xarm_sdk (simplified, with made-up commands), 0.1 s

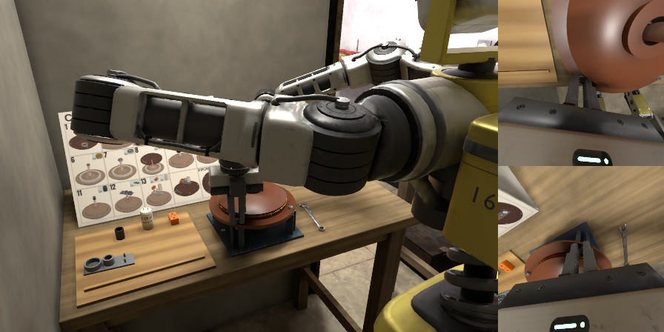R 510 39 90, 1 0 -100, -34 -94 -1, 9. L 375 192 89, 0 0 -100, -34 -94 0, 10. Base. Camera -254 493 542, 80 -42 -42, -47 -88 -1
right.set_servo_cartesian([510.4, 39.2, 89.8, -179.7, -0.3, -19.7])
right.set_gripper_position(72)
left.set_servo_cartesian([375.4, 192.1, 88.8, -179.9, 0.0, -19.8])
left.set_gripper_position(74)
base.move(0.0, 0.0, 0.0)

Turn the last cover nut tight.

right.set_servo_cartesian([510.1, 37.3, 89.8, -179.7, -0.3, -36.7])
right.set_gripper_position(57)
left.set_servo_cartesian([375.5, 193.1, 88.8, -179.9, 0.0, -36.3])
left.set_gripper_position(56)
base.move(0.1, 0.0, 0.0)
